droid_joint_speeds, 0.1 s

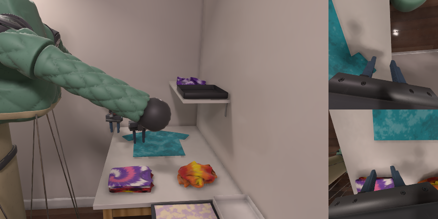R joints 64 10 -101 101 -119 81 -2, 544 190 925, 0 -1 -100, 99 14 0, 40. L joints -26 79 -19 119 53 -57 106, 403 541 860, 2 0 -100, -92 40 -2, 40. Torso joints 929. Base. Camera 443 -1067 1472, 19 94 -27, 98 -19 2

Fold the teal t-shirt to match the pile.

[-0.23, -0.31, -0.04, -0.42, -0.20, -0.08, 0.35, 0.64, 0.23, -0.23, 0.05, -0.31, 0.18, -0.21, 0.15, 0.64, -0.001, 0.000, 0.000, 0.00]
